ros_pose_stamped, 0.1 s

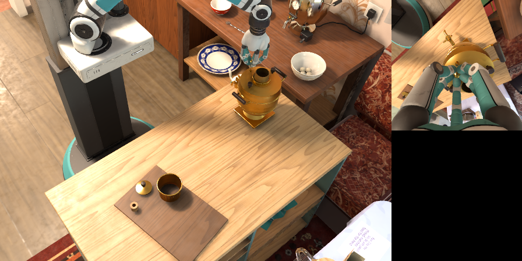R 461 468 271, 0 0 -100, 100 3 0, 10, tips 0 -14 146, 13 -5 146, 8 10 146, -7 10 146, -12 -4 146. Base. Camera 1251 -443 1373, -47 38 -80, 61 79 2
pose: {position: {x: 0.4607, y: 0.4683, z: 0.2714}, orientation: {x: -0.696, y: -0.718, z: 0.002, w: 0.001}}
gripper: {position: 0.0100}
thumb: {thumb_x: 0.0000, thumb_y: -0.0138, thumb_z: 0.1455}
index: {index_x: 0.0128, index_y: -0.0046, index_z: 0.1462}
middle: {middle_x: 0.0076, middle_y: 0.0103, middle_z: 0.1458}
ring: {ring_x: -0.0073, ring_y: 0.0100, ring_z: 0.1463}
little: {little_x: -0.0123, little_y: -0.0041, little_z: 0.1463}
base: {forward: 0.0000, left: 0.0000, turn_left: 0.000}

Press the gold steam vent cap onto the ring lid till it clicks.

pose: {position: {x: 0.4609, y: 0.4683, z: 0.2685}, orientation: {x: -0.695, y: -0.719, z: 0.001, w: 0.002}}
gripper: {position: 0.0132}
thumb: {thumb_x: 0.0000, thumb_y: 0.0072, thumb_z: 0.1314}
index: {index_x: -0.0177, index_y: 0.0054, index_z: 0.1219}
middle: {middle_x: -0.0111, middle_y: -0.0138, middle_z: 0.1219}
ring: {ring_x: 0.0117, ring_y: -0.0160, ring_z: 0.1220}
little: {little_x: 0.0178, little_y: 0.0068, little_z: 0.1223}
base: {forward: -0.0001, left: 0.0000, turn_left: 0.000}
